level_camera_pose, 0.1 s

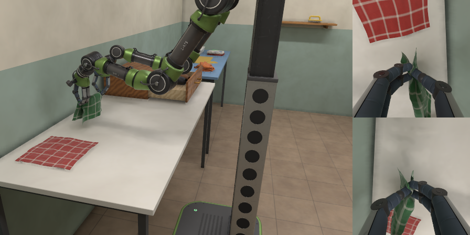R -395 477 1555, -13 99 -2, 98 13 12, 0, tips 0 -9 145, 12 4 146, -12 4 147. L -448 475 1366, -12 99 8, -83 -15 54, 0, tips 0 8 145, 12 -6 146, -12 -4 146. Base. Camera 642, 1 37 93, 100 -3 0
R401619639487599498598513512000t500500500i500500500m500500500 L388619591488599508417485554000t500500500i500500500m500500500 B500500500

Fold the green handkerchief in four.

Rt500510496i500493497m500491496 Lt500490495i500508497m500508497
